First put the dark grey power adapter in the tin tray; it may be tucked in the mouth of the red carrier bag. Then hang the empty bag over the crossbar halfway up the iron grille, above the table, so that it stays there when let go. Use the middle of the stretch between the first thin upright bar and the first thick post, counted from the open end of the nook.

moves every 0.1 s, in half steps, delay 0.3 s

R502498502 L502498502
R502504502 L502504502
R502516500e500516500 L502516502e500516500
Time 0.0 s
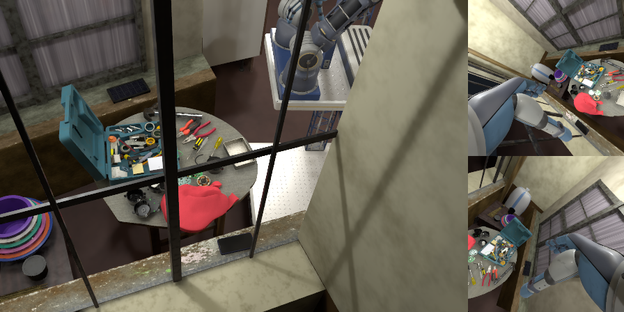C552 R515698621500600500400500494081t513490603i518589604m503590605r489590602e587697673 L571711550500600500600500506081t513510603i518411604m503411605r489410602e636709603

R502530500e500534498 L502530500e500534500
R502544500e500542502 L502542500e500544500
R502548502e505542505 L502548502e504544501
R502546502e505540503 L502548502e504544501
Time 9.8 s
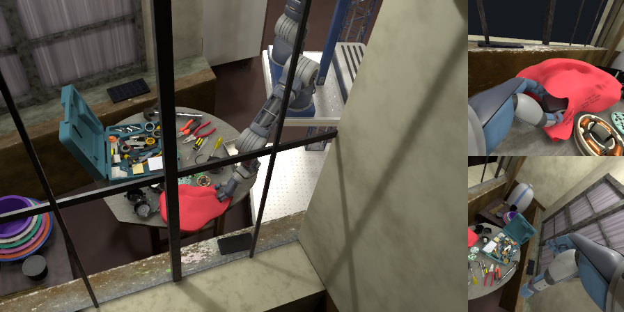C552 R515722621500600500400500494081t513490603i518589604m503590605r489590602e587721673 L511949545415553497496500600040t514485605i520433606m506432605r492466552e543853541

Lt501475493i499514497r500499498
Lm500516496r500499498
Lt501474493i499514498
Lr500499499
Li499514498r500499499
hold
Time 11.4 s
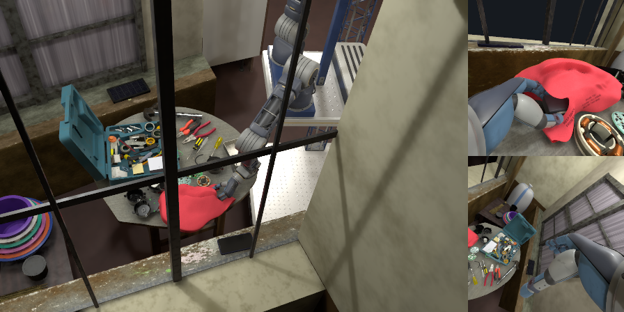C552 R515722621500600500400500494081t513490603i518589604m503590605r489590602e587721673 L511949545415553497496500600039t514486604i520435605m506434605r491464547e543853541

L548488518501500494500
L555484524501500492500t502473493
L556484526500500490500m499516496
L554484529500500490500
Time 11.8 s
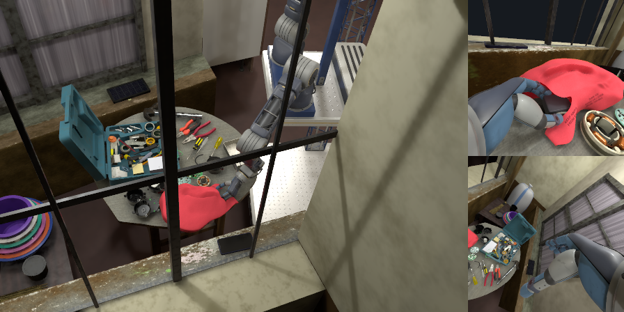C552 R515722621500600500400500494081t513490603i518589604m503590605r489590602e587721673 L518949547417555497496499600039t512486604i520435605m506434605r491464547e545854540

L547486524500500490500i499514497
L533492516
L518494509499500496500
L509496504
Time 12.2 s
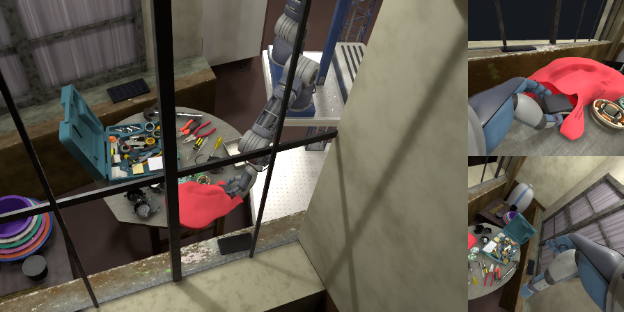C552 R515722621500600500400500494081t513490603i518589604m503590605r489590602e587721673 L529946552421562497496500600039t512486604i520435605m506434605r491464547e546853539

hold
hold
hold
hold
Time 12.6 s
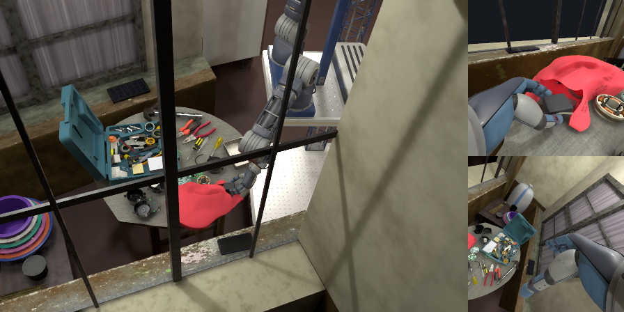C552 R515722621500600500400500494081t513490603i518589604m503590605r489590602e587721673 L532945553423563497496500600039t512486604i520435605m506434605r491464547e547854539

hold
hold
L502496502
hold
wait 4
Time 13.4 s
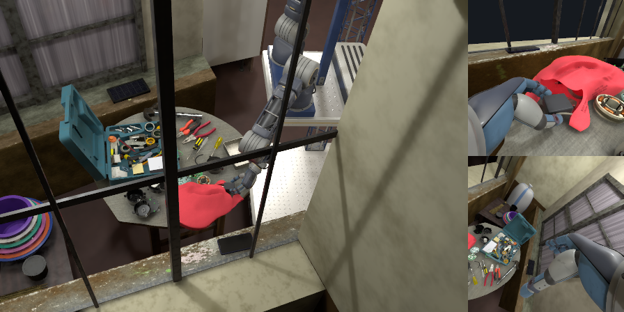C552 R515722621500600500400500494081t513490603i518589604m503590605r489590602e587721673 L532945554423563497496500600039t512486604i520435605m506434605r491464547e547854539

hold
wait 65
Le475498517
Le446498538
Le436500550
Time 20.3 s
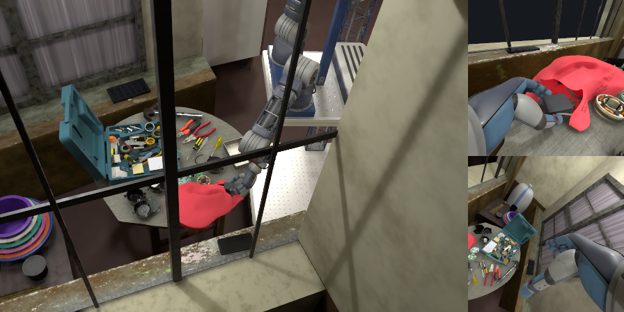C552 R515722621500600500400500494081t513490603i518589604m503590605r489590602e587721673 L532945554423563497496500600039t512486604i520435605m506434605r491464547e547854539

Le439500554
Le442502560
Le446504563
Le451506566
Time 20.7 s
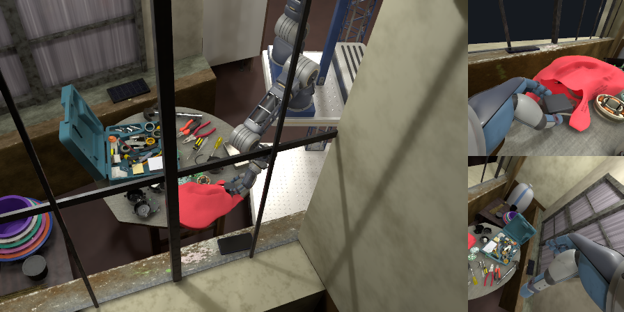C552 R515722621500600500400500494081t513490603i518589604m503590605r489590602e587721673 L532945554422563497496500600039t512486604i520435605m506434605r491464547e538853546

Le456508569
Le460508572
Le465510576
Le470512579
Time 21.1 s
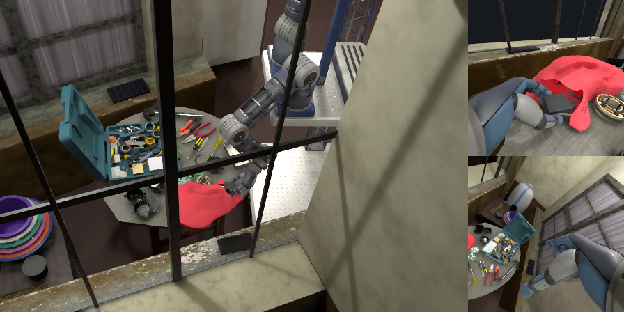C552 R515722621500600500400500494081t513490603i518589604m503590605r489590602e587722673 L532945554422563497496500600039t512486604i520435605m506434605r491464547e524854563

Le474514580
Le480516581
Le487516582
Le493518585
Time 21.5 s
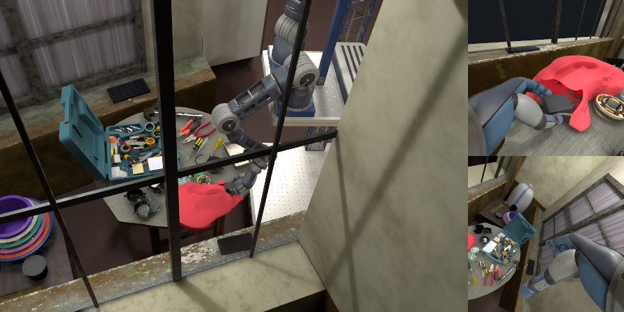C552 R515722621500600500400500494081t513490603i518589604m503590605r489590602e587721673 L532945554422563497496500600039t512486604i520435605m506434605r491464547e517857580

Le499520584
L505496503500496500500e501512559
L512492508500492500500
L522486518500482498500
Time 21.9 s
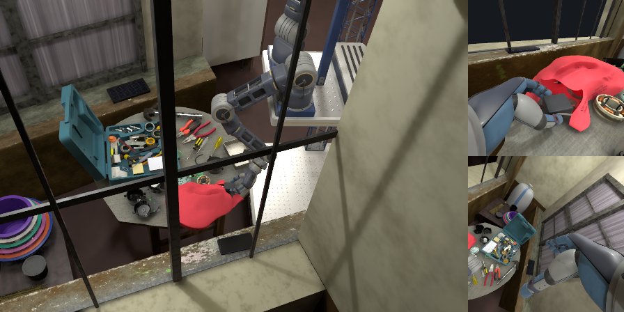C552 R515722621500600500400500494081t513490603i518589604m503590605r489590602e587722673 L532945554422563497496500600039t512486604i520435605m506434605r491464547e515861598

L532480529500474498500
L537478536500468498500
L535478538500464498500
L528480540502464498500
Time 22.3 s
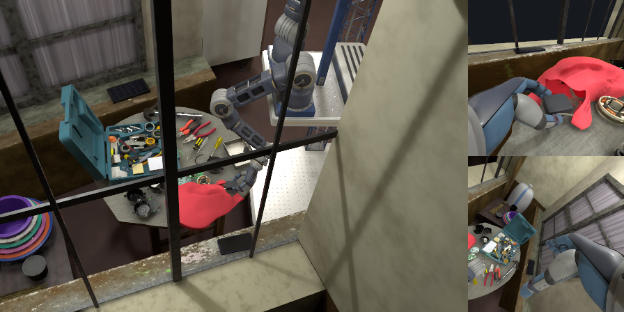C552 R515722621500600500400500494081t513490603i518589604m503590605r489590602e587722673 L536943557424564488484500599039t512486604i520435605m506434605r491464547e514859601

L519484539502464498500
L510490541500464500500
L502494542500464500500
L495494542500464500500
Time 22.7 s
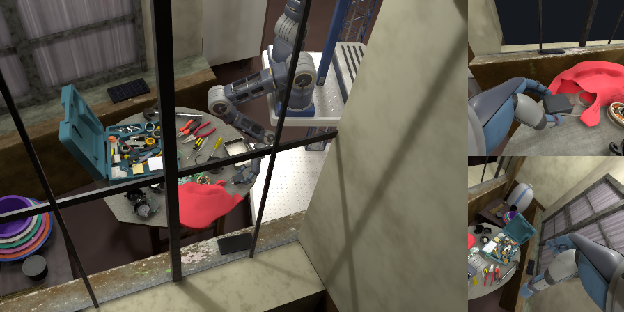C552 R515722621500600500400500494081t513490603i518589604m503590605r489590602e587722673 L542939564430565471461500592039t512486604i520435605m506434605r491464547e511854599

L495496542500464500500
L493496542500464500500
L493496542500464500500
L493496542500464500500
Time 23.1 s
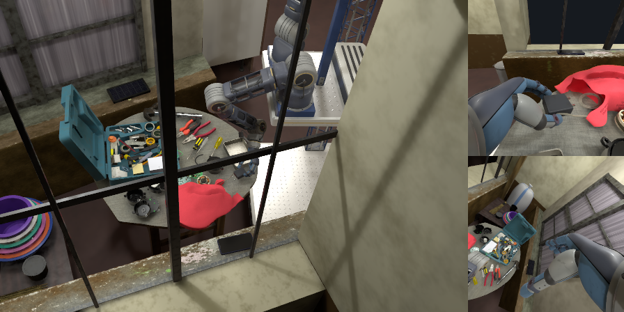C552 R515722621500600500400500494081t513490603i518589604m503590605r489590602e587722673 L543938573443565450435500576039t512486604i520435605m506434605r491464547e508847596

L493496542500464500500
L493496540500464502500
L493496540500464502500
L493496540500464500500
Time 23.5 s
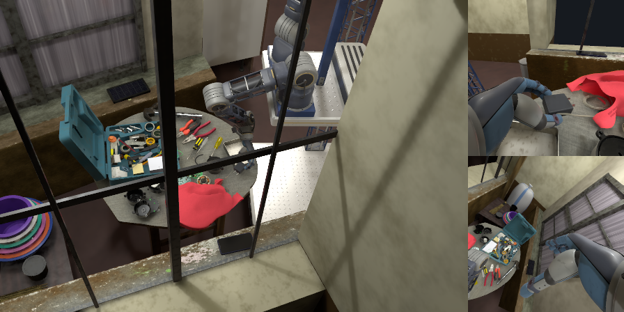C552 R515722621500600500400500494081t513490603i518589604m503590605r489590602e587722673 L542937581457566438418500558039t512486604i520435605m506434605r491464547e508845594

L491496540500464500500
L493496540500464500500
L493496540500464500500e507508482
L493496540500464500500
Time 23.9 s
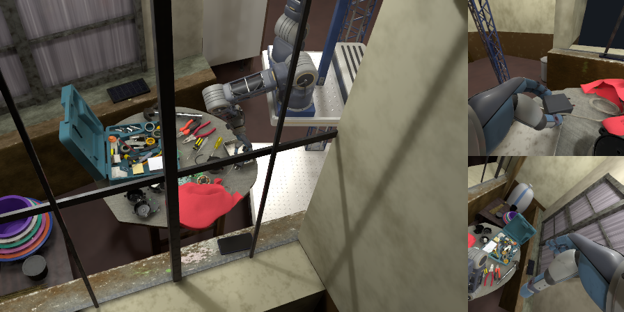C552 R515722621500600500400500494081t513490603i518589604m503590605r489590602e587722673 L540937591478566428405500530039t512486604i520435605m506434605r491464547e508843591

L493496540500464500500
L493498538500466500500
L492502534500468500500
L495514527500472500500e500506512
